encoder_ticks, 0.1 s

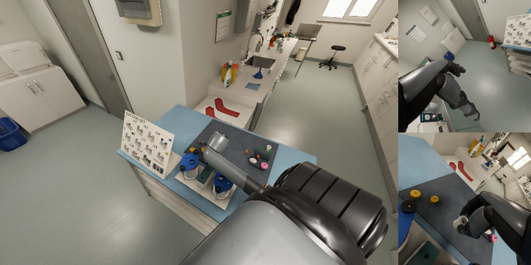R joints -14 27 -5 111 -10 -81 71, 437 -435 188, 0 0 -100, 51 -86 0, 20, tips 17 27 124, 25 64 124, 6 64 124, -14 43 56. L joints -24 71 65 127 90 -97 16, 371 481 601, 0 0 -100, -100 0 0, 96, tips 17 13 122, 29 -106 123, 6 -107 125, -18 -107 121. Torso joints 927. Base. Head -38 45. Camera 114 -50 825, 56 -44 -71, -62 -79 0
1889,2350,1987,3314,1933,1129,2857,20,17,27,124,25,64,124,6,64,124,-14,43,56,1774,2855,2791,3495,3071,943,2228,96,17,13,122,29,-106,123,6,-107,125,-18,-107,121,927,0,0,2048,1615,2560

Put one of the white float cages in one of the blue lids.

1931,2331,1933,3340,1903,1063,2867,6,18,40,120,25,59,122,6,58,122,-13,42,57,1773,2854,2791,3497,3070,943,2228,96,17,13,122,29,-106,123,6,-107,125,-18,-107,121,928,0,0,2048,1616,2560
